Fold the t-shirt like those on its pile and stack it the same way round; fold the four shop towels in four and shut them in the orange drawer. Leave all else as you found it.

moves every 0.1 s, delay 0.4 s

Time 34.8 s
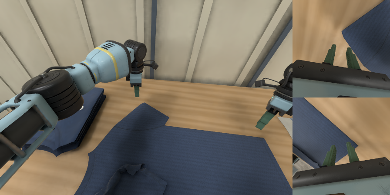C543 R608612324475594477570534563030e617529266 L489612372500600501503501400030e447556307 E508543

R504503498502501498503 L503503498
R508508496503501496500 L507508497
R512513494505502494500e511499489 L511513495500499500500
R516517493507503491500e515500484 L513515494
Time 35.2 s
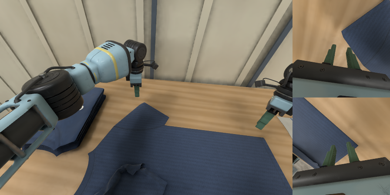C543 R608612324475594477570534563030e617529266 L489612372500600501503501400030e447556307 E508543

R517518493508503490500e514498482 L514517493500499500500
R515517494509503489500 L513517494500498500500
R511518496509503489500 L508518496
R507516499508503490500 L505517498499499500500
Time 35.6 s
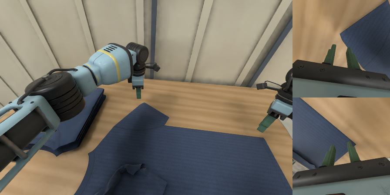C543 R611615323480596482573527563033e620528263 L492615370500600501504501400030e448557307 E508543

R503514500505502494500 L502515499
R501512500 L501512499
R500508500 L499507500
hold
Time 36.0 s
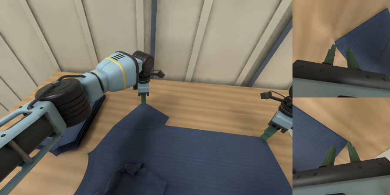C543 R618622320495600496579506561033e624526257 L497622368500600501505501400030e452561306 E508543

R500499500
hold
hold
hold
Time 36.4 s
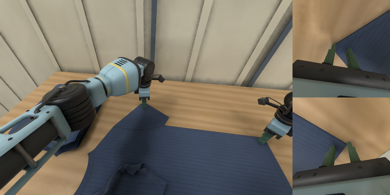C543 R618628320500600500580500560033e624526258 L497627367500600500506500400030e454563305 E508543

R500501500 L500501500
R500502500 L500502500
R500503500 L500503500
R500504500 L500504500
R500504500 L500504500
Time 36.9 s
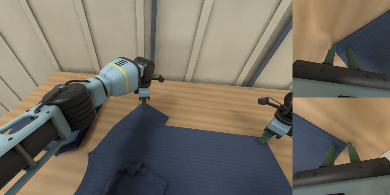C543 R619627320500600500580500560033e624526258 L497627368500600500506500400030e454563305 E508543

R500503500 L500504500
R500503500500500500497 L500503500
R500504500500500500508 L500504500
hold
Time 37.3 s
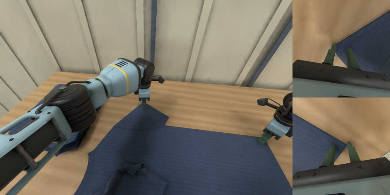C543 R619629320500600500580500560033e624527258 L497629368500600500506500400030e454564304 E508543

hold
hold
hold
hold
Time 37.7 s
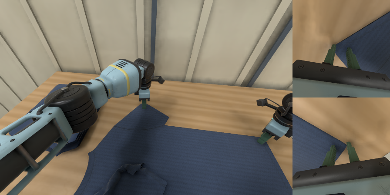C543 R619629320500600500580500560031e624528259 L497629368500600500506500400030e455564305 E508543

hold
R500503500500500500494 L500504500500500500493
L500504499
R499503499500500500490 L500504498500500500495
R499503499 L500504497
R498503499500500499493 L500504497499500501495
R498503498 L500504497
R498503498500500500496 L500504497500500500496
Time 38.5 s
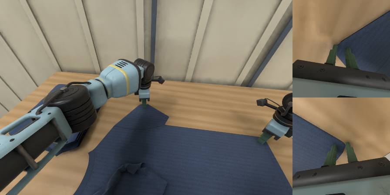C543 R618629320500600500580500560025e624528259 L497629368500600501506501400023e454564305 E508543

R498503498 L500504497
R498504498500500500497 L500504497499500500497
R498504498 L500504496
R499503498500500500495 L500504497500500500495
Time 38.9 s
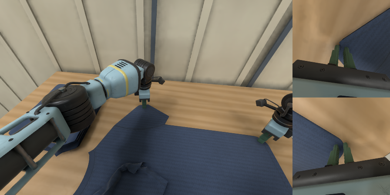C543 R618629320500600500580500560014e624527259 L497629367500600500506500400014e453565305 E508543

R498503498 L500504497
R498504498 L500505497
L500504497499500501500
hold
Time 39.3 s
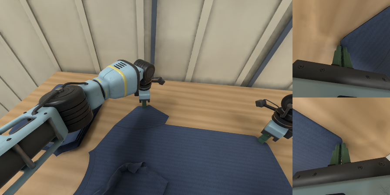C543 R617629319500600501580500560004e624527258 L498629366500600500506500400004e451565305 E508543

R500503499
hold
hold
hold
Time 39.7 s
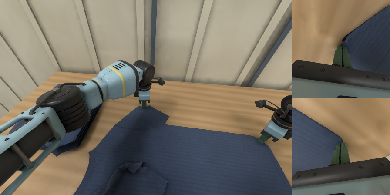C543 R616629318500600501580500560002e624526258 L498629365500600501506501400002e449566305 E508543

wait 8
R500501498500497500500 L500498497
R499498497501495500500 L499490495499501500500
R499494496502492499500 L498479492500502500500
R499490495503489499500 L499471489500503500500
R499489494504489499500 L498470486500503500500
R500490493504489500500 L498471484499502500500
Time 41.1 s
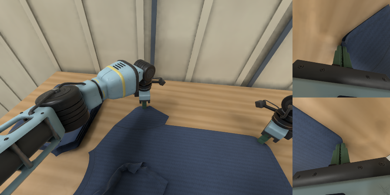C543 R616629318500600501578499562002e624526257 L498628364500600500506500400002e449565305 E508543

R499490493503489500500 L497474482499502500500e482488502
R499491492503489499500 L497475480500503500500
R498491491503489499500 L497476478500503500500
R498492490503489499500 L497478477499503500500
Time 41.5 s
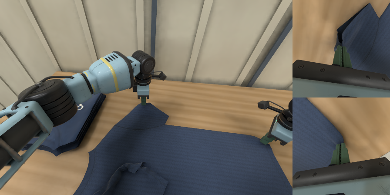C543 R615625315501600506568495573002e626523253 L497616359500600501502501400002e441562307 E508543

R499492490503490500500 L497478476499503500500
R499494489503490500500 L497480474499503500500
R499494489503489499500 L496483473
R498494489503489499500 L496484472500502500500
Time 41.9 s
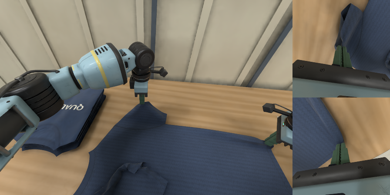C543 R615621312500599511555490583002e630520246 L495606349500600501498501400002e432558307 E508543

R498495488503490499500 L496486471500503500500e487491499
R498496488503490500500 L496488470499503500500e484485498
R498497487503490500500 L496491469499503500500e486487498
R498497487503489499500 L496493469499503500500e488494498
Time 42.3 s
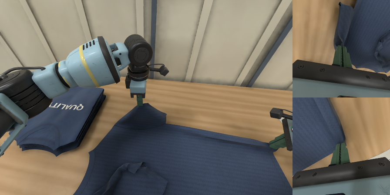C543 R614618307499599516540485590002e633519239 L494597338500600500494500400002e426556307 E508543

R498498487503489499500 L495496469500503500500
R498499487503490500500 L495497468500502500500
R499500486503490500500 L496500468499502500500
R499501486503489499500 L496502468499503500500
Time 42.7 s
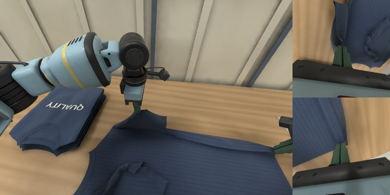C543 R613616302496598521526480595002e637520230 L492592324500600500490500401002e419551306 E508543

R498502487503489499500 L496505468499503500500
R498502487503489499500 L496506468500503500500
R498503487503489499500e506520477 L496509469500503501500
R498505487503489499500 L496512470500503501500
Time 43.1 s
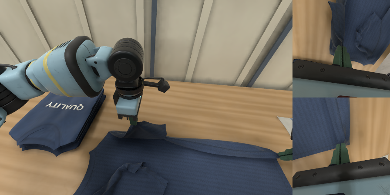C543 R613615296493596525510475596001e640523220 L490591310500600500486500401002e415551305 E508543

R498506488503489500500 L496514471499503500500
R498506489503489500500 L496516472499502500500e498507499
R498506489503489499500 L496519473500502500500
R499507489503489499500 L496520475500503500500
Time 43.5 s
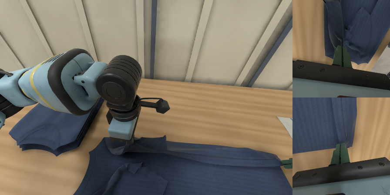C543 R612616290490595529493470595001e643531210 L488595296500600500482500402002e413554304 E508543

R499508490504489499500 L497522477499503500500
R499508491504489500500 L497524478499503500500
R499509492503489500500 L497526480500503500500
R499510493503488499500 L498528482500503500500
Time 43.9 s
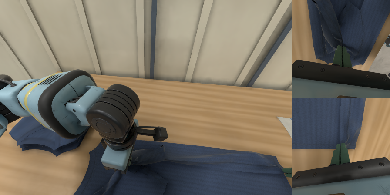C543 R611619285486594532477466591001e643531205 L486602284500600500478500402002e413557304 E508543

R499511493504488499500 L498529484500503500500
R499510494504489499500 L498529487500503500500
R499508496503491499500 L498524491500503500500
R500507498502493500500 L499517494
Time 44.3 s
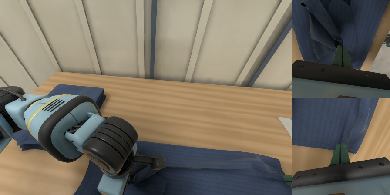C543 R611623281481592534462461584001e643528203 L485613275500600499474499404002e414565303 E508543

L500509497
R500501500500499500500
hold
hold
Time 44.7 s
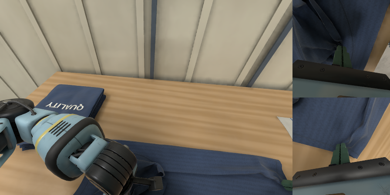C543 R610627279476590536450457575001e643528203 L484624269500600499470499405002e414573301 E508543

hold
E498505
E488526
E473554
E461577
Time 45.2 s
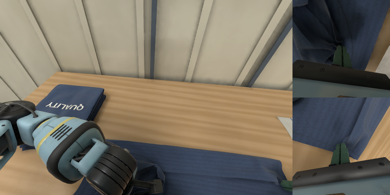C543 R611627279476590536448457574001e643529203 L484626269500600499470499405002e414574300 E508543

E459581
E469562
hold
hold
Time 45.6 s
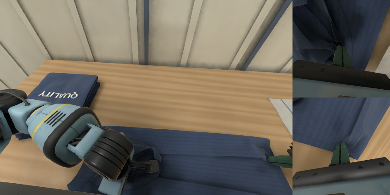C551 R607624288473590534444457570001e644526213 L482623269500600499476499403002e409571296 E505551

hold
hold
hold
hold
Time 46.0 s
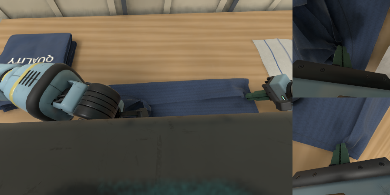C565 R599619304469590530435457563001e645521235 L477618270500600499488499401002e402566287 E497565

R500500499
R500500495 L500501498
R500500490 L500501496
R499499489 L500501495
R499499489 L500501496
L500501498
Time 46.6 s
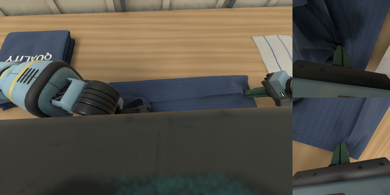C566 R598619304469590530435457562001e645521236 L476618270500600499489499401002e401566287 E497566

R500500498
hold
hold
hold
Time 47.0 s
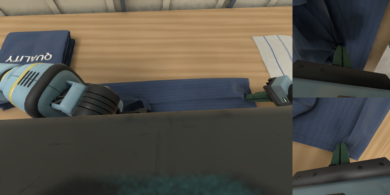C566 R598619300469590530435457562001e644516235 L476618268500600499489499401002e402567287 E497566

R500500500500500500510 L500500499500500500510
R502500499500500500508 L500500498500500500508
R503500498500500500509 L500500496500500500511
R504500496 L500500495
R505500495500500500509 L499499494500501500509
R506500495 L499499493
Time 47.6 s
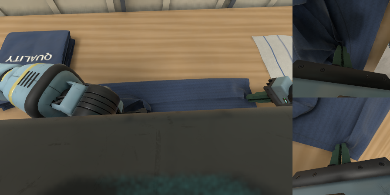C566 R598619299469590530435457562011e644516235 L476618268500600499489499401009e402567287 E497566

R505501495 L500499494
R505500496 L500498496
R505498496 L500497498
R505496496 L501496499
